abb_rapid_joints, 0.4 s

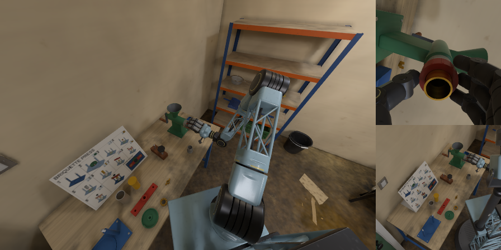R joints 40 57 15 126 -73 -78 -22, 687 -12 970, 73 68 -1, -19 22 96, 55, tips 0 -40 176, 30 30 177, 0 39 178, -30 30 177. Torso joints 542. Camera 18 183 1695, 67 -17 -72, -25 -97 0
MoveAbsJ [39.5,56.6,15.2,126.0,-73.1,-77.9,-22.1], vmax, fine, tool0;
g_MoveTo 55.0;
Set_thumb [0.0,-39.5,176.2];
Set_index [30.3,30.5,177.3];
Set_middle [0.0,38.8,178.4];
Set_ring [-30.3,30.1,177.1];
Set_torso [542.2];

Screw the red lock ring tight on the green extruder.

MoveAbsJ [42.7,57.3,18.8,126.0,-74.4,-74.8,16.9], vmax, fine, tool0;
g_MoveTo 40.1;
Set_thumb [0.0,-29.6,174.2];
Set_index [30.3,29.6,177.3];
Set_middle [0.0,30.7,177.3];
Set_ring [-30.3,30.0,177.2];
